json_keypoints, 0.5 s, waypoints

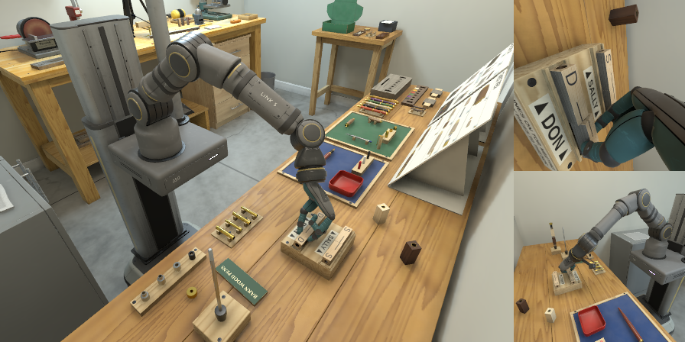R 615 -19 56, -13 -59 -80, 98 1 -17, 7, tips 12 24 104, 13 51 105, 6 37 54. Base. Camera 807 -415 552, -51 61 -60, 77 63 -1
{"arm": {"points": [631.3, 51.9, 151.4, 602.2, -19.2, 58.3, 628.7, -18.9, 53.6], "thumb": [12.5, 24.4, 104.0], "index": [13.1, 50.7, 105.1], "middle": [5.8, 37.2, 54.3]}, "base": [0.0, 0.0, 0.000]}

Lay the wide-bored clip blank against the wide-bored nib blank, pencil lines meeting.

{"arm": {"points": [611.3, 51.5, 149.2, 601.9, -18.9, 51.9, 621.9, -18.6, 51.8], "thumb": [12.8, 32.3, 102.5], "index": [14.0, 44.3, 103.2], "middle": [5.7, 37.2, 54.2]}, "base": [0.1, 0.0, 0.000]}
